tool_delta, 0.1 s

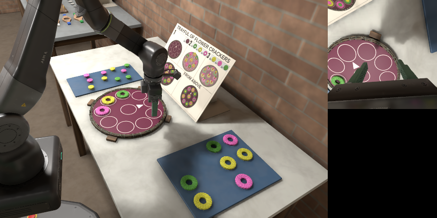R -16 639 797, -1 100 1, 19 1 -98, 78. Base. Camera 739, 3 63 77, 100 -4 0

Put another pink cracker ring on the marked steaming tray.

R550524499499501502500 B500500500
